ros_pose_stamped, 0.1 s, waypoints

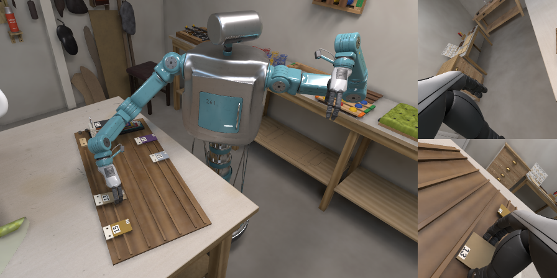R 545 -333 25, 0 0 -100, 75 67 0, 55, tips 15 11 124, 21 81 125, 4 81 126. L 314 411 450, 0 0 -100, -100 0 0, 96, tips 15 12 123, 21 -106 124, 4 -106 125. Base. Camera 1277 176 937, -79 -15 -59, -23 97 5
right_pose: {position: {x: 0.5450, y: -0.3332, z: 0.0251}, orientation: {x: -0.408, y: -0.913, z: 0.000, w: 0.000}}
right_gripper: {position: 0.0552}
right_thumb: {thumb_x: 0.0151, thumb_y: 0.0107, thumb_z: 0.1244}
right_index: {index_x: 0.0212, index_y: 0.0808, index_z: 0.1255}
right_middle: {middle_x: 0.0040, middle_y: 0.0810, middle_z: 0.1256}
left_pose: {position: {x: 0.3144, y: 0.4115, z: 0.4501}, orientation: {x: 0.707, y: -0.707, z: 0.001, w: 0.002}}
left_gripper: {position: 0.0960}
left_thumb: {thumb_x: 0.0151, thumb_y: 0.0120, thumb_z: 0.1231}
left_index: {index_x: 0.0212, index_y: -0.1057, index_z: 0.1242}
left_middle: {middle_x: 0.0041, middle_y: -0.1062, middle_z: 0.1253}
base: {forward: 0.0000, left: 0.0000, turn_left: 0.000}

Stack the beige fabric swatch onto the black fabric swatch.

right_pose: {position: {x: 0.5448, y: -0.3337, z: 0.0247}, orientation: {x: -0.406, y: -0.914, z: -0.001, w: 0.000}}
right_gripper: {position: 0.0379}
right_thumb: {thumb_x: 0.0166, thumb_y: 0.0319, thumb_z: 0.1213}
right_index: {index_x: 0.0207, index_y: 0.0700, index_z: 0.1240}
right_middle: {middle_x: 0.0040, middle_y: 0.0757, middle_z: 0.1241}
left_pose: {position: {x: 0.3146, y: 0.4108, z: 0.4504}, orientation: {x: 0.707, y: -0.707, z: 0.000, w: 0.000}}
base: {forward: 0.0000, left: 0.0001, turn_left: 0.000}
